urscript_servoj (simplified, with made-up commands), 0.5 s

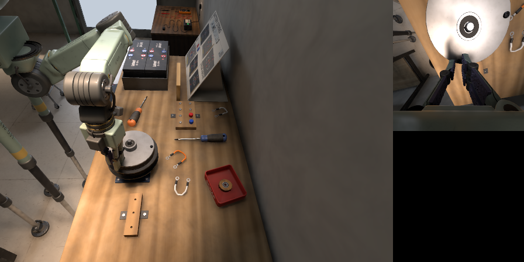R joints -3 117 82 100 62 93 -165, 519 -378 119, 0 0 -100, 91 -41 0, 14. Torso joints 595. Camera 649 -766 636, 18 66 -73, 98 -19 7
servoj([-0.0523, 2.0438, 1.4321, 1.7401, 1.0816, 1.6145, -2.8846])
rq_move(225)
set_torso([0.595])

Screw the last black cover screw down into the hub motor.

servoj([-0.0394, 1.9243, 1.3323, 1.7578, 1.1722, 1.7224, -2.0609])
rq_move(243)
